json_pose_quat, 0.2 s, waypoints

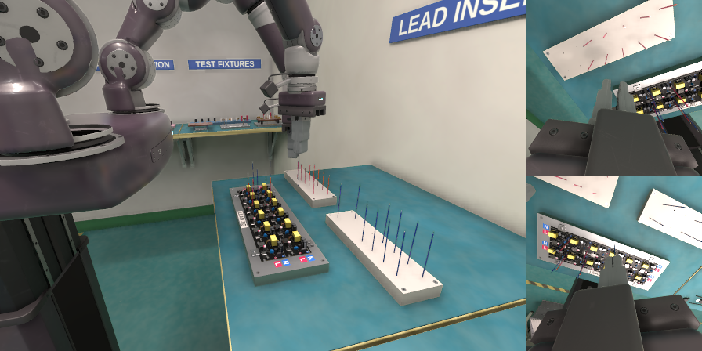R 435 17 183, 1 0 -100, 54 -84 1, 0. L 476 180 123, -1 0 -100, -53 -85 1, 12. Base. Camera 228 -516 326, 20 92 -35, 97 -22 -2
{"right": {"position": [0.435, 0.017, 0.183], "rotation": [0.003, 0.960, 0.279, 0.004], "gripper": 0.000}, "left": {"position": [0.476, 0.180, 0.123], "rotation": [0.003, 0.961, -0.276, -0.003], "gripper": 0.012}, "base": [0.000, 0.000, 0.000]}

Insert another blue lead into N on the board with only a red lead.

{"right": {"position": [0.407, 0.054, 0.180], "rotation": [0.000, 0.960, 0.280, 0.001]}, "left": {"position": [0.497, 0.204, 0.109], "rotation": [-0.001, 0.961, -0.275, 0.000]}}
